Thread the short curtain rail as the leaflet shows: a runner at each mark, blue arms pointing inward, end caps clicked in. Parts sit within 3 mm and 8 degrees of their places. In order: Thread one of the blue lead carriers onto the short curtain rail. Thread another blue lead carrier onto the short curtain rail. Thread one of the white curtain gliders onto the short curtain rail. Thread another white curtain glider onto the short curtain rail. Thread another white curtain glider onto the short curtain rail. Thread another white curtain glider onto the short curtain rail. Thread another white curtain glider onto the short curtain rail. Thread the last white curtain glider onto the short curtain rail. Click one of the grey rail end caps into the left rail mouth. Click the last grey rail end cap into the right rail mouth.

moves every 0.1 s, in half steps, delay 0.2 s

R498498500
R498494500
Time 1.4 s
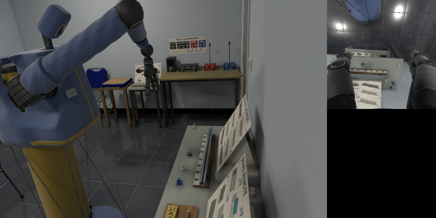C522 R470615612500600500525500597152t500408677i515590678m485590678e463498508

R498482502e502486498
R498466502e502470500
R498452502e500458498
R496448500e498458496
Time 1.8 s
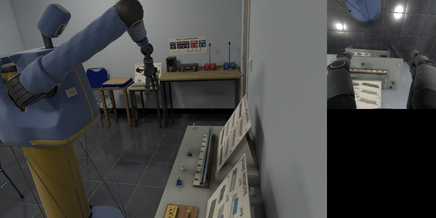C522 R470613612500600500525500597152t500408677i515590678m485590678e463497508

R498450500e500460496
R498456500e502460498
R498458502e502460500
R498458502e502460500
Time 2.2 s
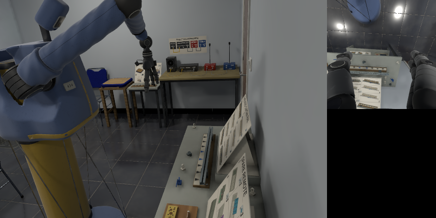C522 R470603612500600500525500597152t500408677i515590678m485590678e462488507

R498454502e502460498
R496454500e502460498
R496456500e502460498
R498466502e504464500
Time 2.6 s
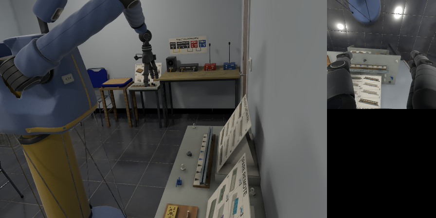C522 R470594612500600500525500597152t500408677i515590678m485590678e463479508

R498478502e504476500
hold
hold
hold
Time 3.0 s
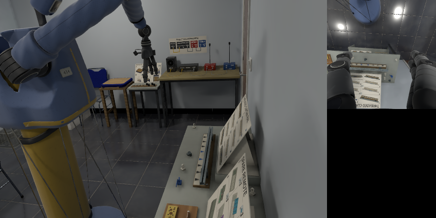C522 R470588612500600500525500597152t500408677i515590678m485590678e463471508

hold
hold
B502501502
B508502508
B516505516
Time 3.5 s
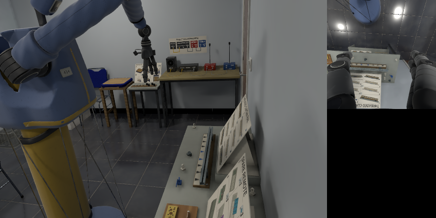C522 R470588612500600500525500597152t500408677i515590678m485590678e463471508

B525508524
R506502504 B533511532
B539513539
B543514543
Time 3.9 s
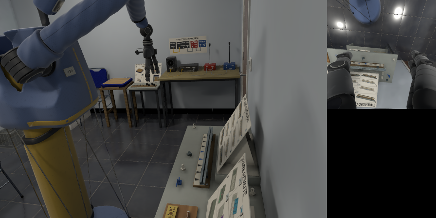C522 R474587617500600500521500598152t500408677i515590678m485590678e472471513

B546515546
B547516547
B547516546
B545515544
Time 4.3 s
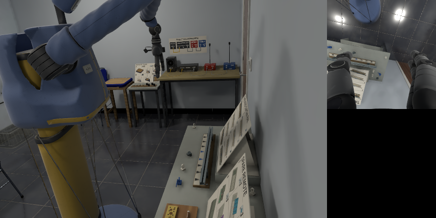C522 R486588636500600500509500600152t500408677i515590678m485590678e496471532

B540513540
B534511534
B527509527
B519506518
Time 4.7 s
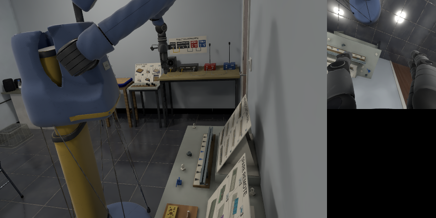C522 R495588656500600500497500600152t500408677i515590678m485590678e518471554

B509503509
hold
hold
hold
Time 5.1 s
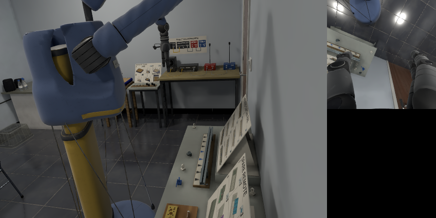C522 R498588666500600500491500600152t500408677i515590678m485590678e526470565

hold
hold
hold
hold
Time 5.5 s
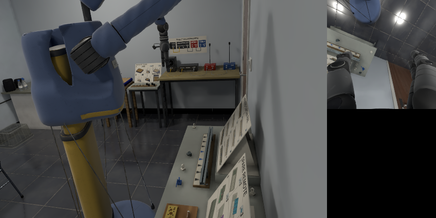C522 R498588665500600500491500600152t500408677i515590678m485590678e527471565

hold
E496501
E477504
E445510
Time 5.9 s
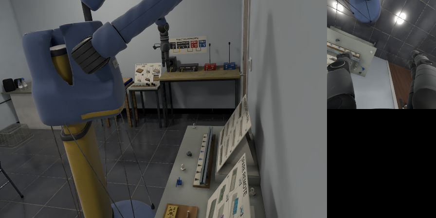C522 R498588665500600500491500600152t500408677i515590678m485590678e527471565

E412516
E388520
E382521
R498498500 E395519
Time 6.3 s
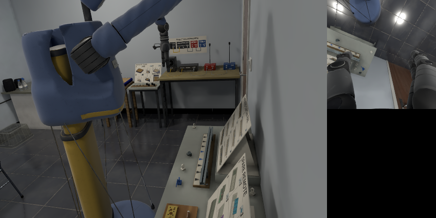C522 R498588665500600500491500600152t500408677i515590678m485590678e527471565

E425513
hold
hold
hold
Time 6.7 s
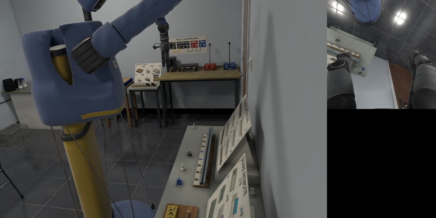C522 R498588665500600500491500600152t500408677i515590678m485590678e527471565

hold
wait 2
R500498500t500501500i500499500m500499500
R510502494t500509500i500491500m500491500
R527510487503500501500t500512500i500488500m500488500
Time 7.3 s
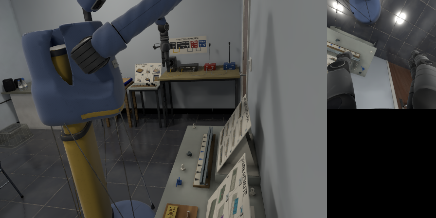C522 R498588665500600500491500600152t500408677i515590678m485590678e527471565

R553534475505498502500t500511499i500489499m500489499
R576556464505498502500t500508499i500490499m500490499
R587572458507498502500t500507500i500489500m500489500e543552439
R589578457507498502500t500506500i500488500m500488500e542554437
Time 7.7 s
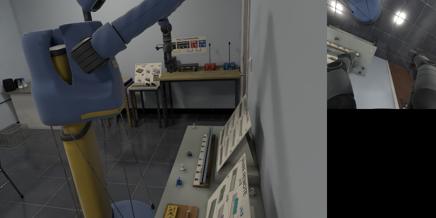C522 R504591663499600502490498600136t500420677i515578678m485578678e530474560

R587580458507498502500t500506500i500488500m500488500e540558437
R587578460507498502500t500507500i500488500m500488500e538560438
R588578462508498499500t500508500i500488500m500488500e535562440
R589580459508498499500t500508500i500488500m500488500e531562441
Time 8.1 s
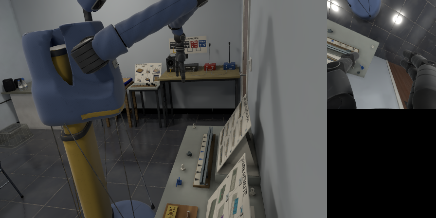C522 R523608654496600506489494599114t500428677i515564678m485564678e539485548

R589580459507498502500t500509500i500488500m500488500e527564447
R589580459507498502500t500509500i500488500m500488500e524564450
R588580462506498500500t500510500i500488500m500488500e521564455
R590580461508500499500t500510500i500488500m500488500e520566456
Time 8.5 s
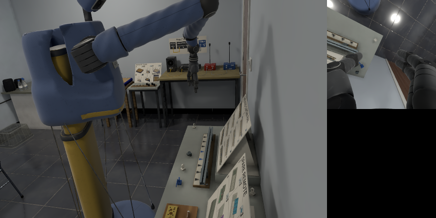C522 R543625646495599511487488599090t500438677i515550678m485550678e545497536

R588580462509500501500t500510500i500488500m500488500e517564459
R587580460507498502500t500512500i500488500m500488500
R587578460506498500500t500512500i500488500m500488500
R590578461508498499500t500512500i500488500m500488500
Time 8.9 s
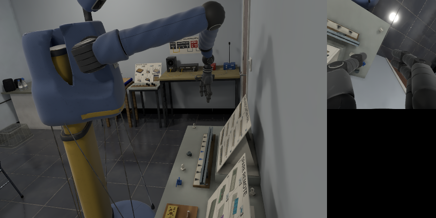C522 R562642637493598516487483598063t500450677i515536678m485536678e549510527

R590578461508498499500t500512500i500495500m500495500e508564482
R587580460506498500500t500512500i500496500m500496500e506564493
R585578465506500500500t500513500i500498500m500498500e506566498
R581578465506500500500t500503499i500496499m500496499e503570503
